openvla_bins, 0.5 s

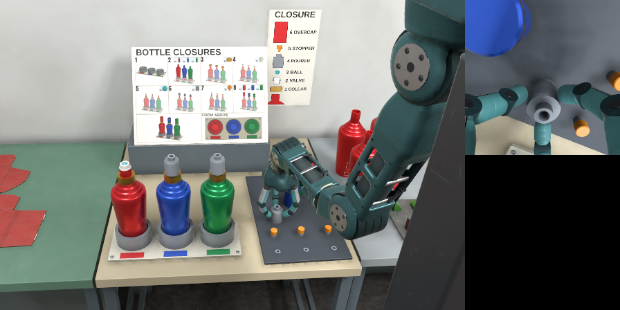R 123 152 1240, -2 84 54, 5 54 -84, 37, tips 0 -26 153, 23 13 153, -24 14 152. Base. Camera 839, 2 -84 -54

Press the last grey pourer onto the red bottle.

128 129 128 128 128 128 26 128 142 123 112 119 120 143 119 120 128 128 128
